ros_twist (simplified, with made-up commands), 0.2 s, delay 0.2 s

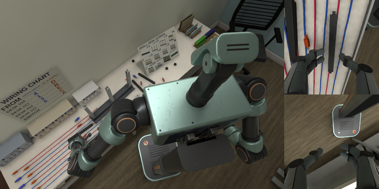R 129 -256 134, -5 4 -100, 2 100 4, 45, tips 0 -31 145, 12 30 146, -12 30 146. L 151 577 43, 4 2 -100, -83 -56 -4, 37, tips 0 27 146, 12 -26 147, -12 -26 146. Base. Camera -119 221 1271, 43 -10 -90, -23 -97 0

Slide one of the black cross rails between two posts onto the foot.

right_twist: {linear: {x: 0.000, y: 0.000, z: 0.000}, angular: {x: 0.00, y: 0.00, z: 0.00}}
right_gripper: {position: 0.045}
right_thumb: {thumb_x: 0.000, thumb_y: 0.000, thumb_z: 0.000}
right_index: {index_x: 0.000, index_y: 0.000, index_z: 0.000}
right_middle: {middle_x: 0.000, middle_y: 0.000, middle_z: 0.000}
left_twist: {linear: {x: 0.001, y: 0.002, z: -0.053}, angular: {x: 0.00, y: 0.00, z: 0.00}}
left_gripper: {position: 0.030}
left_thumb: {thumb_x: 0.000, thumb_y: 0.003, thumb_z: 0.000}
left_index: {index_x: 0.000, index_y: 0.002, index_z: 0.000}
left_middle: {middle_x: 0.000, middle_y: 0.000, middle_z: 0.000}
cmd_vel: {linear: {x: 0.000, y: 0.000}, angular: {z: 0.00}}
